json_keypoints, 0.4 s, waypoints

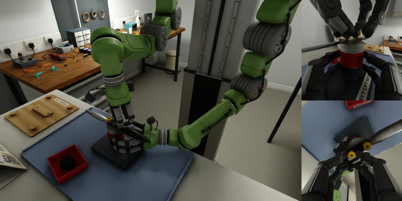R 455 -121 161, -7 4 -100, -49 -87 0, 16, tips 18 -16 148, 18 17 148, -18 15 147, -18 -15 147. L 466 -146 85, 51 -86 0, -86 -51 0, 49, tips 18 32 146, 18 -33 146, -18 -34 146, -18 33 146. Base. Camera 784 212 549, -69 -46 -56, -56 83 0
{"right": {"points": [463.3, -125.9, 280.8, 463.8, -105.4, 161.2, 446.0, -137.2, 161.2], "thumb": [17.9, -15.8, 147.6], "index": [18.4, 16.7, 147.7], "middle": [-18.4, 14.6, 146.8], "ring": [-18.4, -15.2, 147.2]}, "left": {"points": [404.9, -43.3, 85.4, 436.8, -164.0, 85.2, 496.0, -128.7, 85.0], "thumb": [18.2, 32.2, 146.1], "index": [18.4, -32.8, 145.9], "middle": [-18.4, -33.6, 146.1], "ring": [-18.4, 33.0, 146.3]}, "base": [0.0, 0.0, 0.000]}

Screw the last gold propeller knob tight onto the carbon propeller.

{"right": {"points": [465.2, -123.9, 280.3, 466.2, -110.3, 160.7, 451.1, -123.4, 160.8], "thumb": [18.9, 1.4, 139.0], "index": [18.4, -8.8, 135.1], "middle": [-18.4, -6.8, 135.3], "ring": [-18.4, 7.2, 135.7]}, "left": {"points": [404.5, -42.8, 85.4, 442.7, -159.8, 85.3, 489.4, -131.9, 85.1], "thumb": [18.3, -1.4, 132.8], "index": [18.4, 14.5, 123.7], "middle": [-18.4, 14.4, 123.7], "ring": [-18.4, -13.1, 127.1]}}
